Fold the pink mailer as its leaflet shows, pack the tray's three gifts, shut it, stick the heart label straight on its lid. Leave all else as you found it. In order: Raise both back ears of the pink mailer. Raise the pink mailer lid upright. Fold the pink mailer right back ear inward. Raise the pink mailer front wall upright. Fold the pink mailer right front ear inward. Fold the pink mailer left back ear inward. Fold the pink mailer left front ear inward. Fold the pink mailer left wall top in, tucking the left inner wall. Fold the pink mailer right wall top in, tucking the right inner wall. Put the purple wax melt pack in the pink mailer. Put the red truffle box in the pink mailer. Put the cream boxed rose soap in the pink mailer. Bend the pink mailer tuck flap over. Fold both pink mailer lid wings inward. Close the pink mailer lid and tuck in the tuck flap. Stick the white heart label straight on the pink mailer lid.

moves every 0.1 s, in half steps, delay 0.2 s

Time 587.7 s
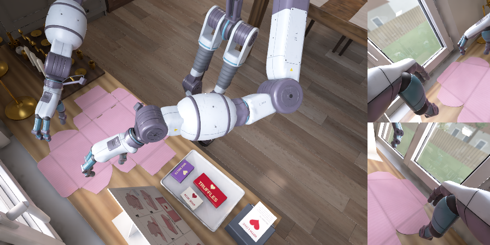C556 R384718387492597476471474408080t521508654i530608655m506609654e408629529 L445699339479597491588523541081t522493654i530391655m506391654e590657390

L478580497
L496552499
L499520498
hold
hold
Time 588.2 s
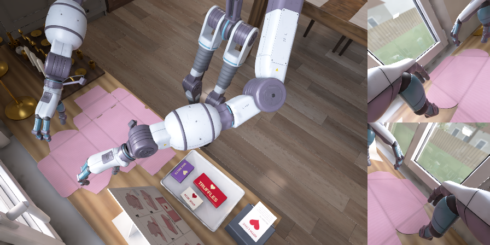C556 R384719387492597476471474408080t522508654i530608655m506609654e408629529 L438719338476597491589525537081t522493654i530391655m506391654e579661395

L501502502
hold
R500512500 L500510500
R500534500 L500534500
R501546502 L501546502
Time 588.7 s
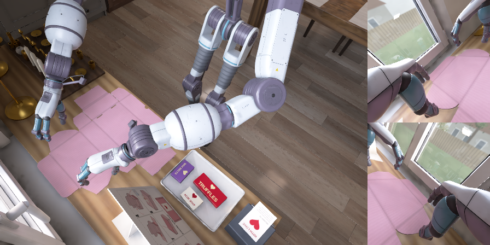C556 R384718387492597475471474408080t522508654i530608655m506609654e408629529 L438718338476597490589526537081t522493654i530391655m506391654e579661395

R500534500 L498534501
R497514497 L497514499
R499510498 L502512499
R503514501 L503516501
Lt500500499
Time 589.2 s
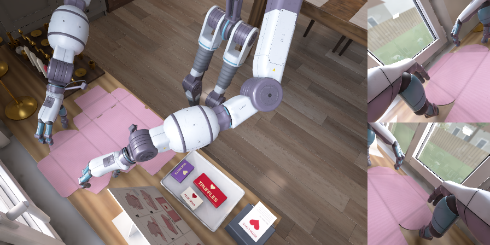C556 R384726387492597475471474408080t522508654i530609655m506609654e410633527 L437725338476597490589526537082t522493654i530391655m506391654e577663397

hold
Rt500498500
Lt500502500
R502504506 L506508504
R512504517 L516504516
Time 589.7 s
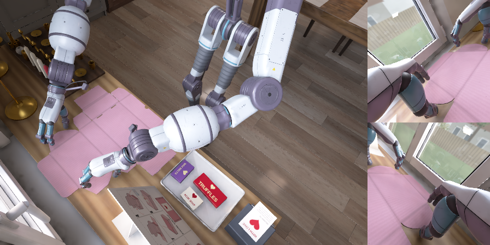C556 R385727387492597476471475408079t521509654i530609655m506609654e411633527 L438726339477597491589525537080t521491653i530391655m506391654e577662397

R524502528t501496499 L526500527t501504501
R534502537t501494499 L534500537t502506501
R538502544t502493499 L540500543
R540502550t502494500e501520563 L546502548t502505500
R545502550 L547504551
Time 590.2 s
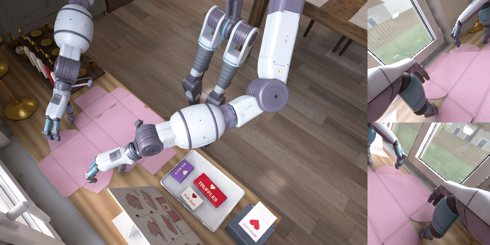C556 R390727393492597476471475408079t521510653i530609655m506609654e410636534 L443725344477597490589525537080t521491654i530391655m506391654e584665398

R547502551t501495500 L547504551t501504499
R547504551 L547504551
R545504550 L547504550
R538504544t501497500 L538504544
R531504534 L531504534t500501500
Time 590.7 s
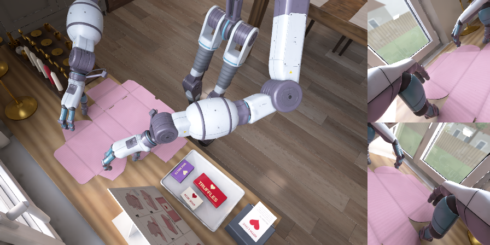C556 R401726406492597476471474408082t521506653i530609655m506609654e411641550 L455725357476597490589526537083t522495653i530391655m506391654e599670403

R520506521 L520504521
R510506509t501498501 L510504509
Rt501498501 Lt500500501
hold
Rt501498500
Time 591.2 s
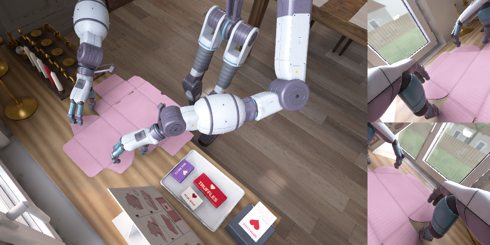C556 R407726412492597476471474408081t521507653i530609655m506609654e412643558 L461725363476597490589526537082t521494653i530391655m506391654e607672406

R497488497 L497490497t501500500e501494491
R489456487e484472495 L490466489e496486482
R487434462500506500500t501500500 L495452510499498503500e507494496
R496438434505518496500t500502500 L514462559498496505500t499499500
R512460418511528494500 L534490605498494505500
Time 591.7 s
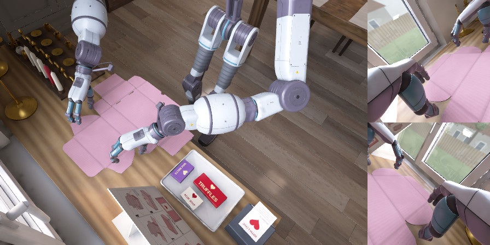C556 R405721410492597476471474408083t522505654i530608655m506609654e410641557 L459721362476597490589526537082t522493654i530391655m506391654e607671404

R514460406511534496500 L538492616498492507500
R511454403509534497500 L536484612496492508500
R512460405509534497500e527500381 L535490615498494505500
R514474406509528497500 L535492615498494505500
R524494403508518497500 L535490615498494505500
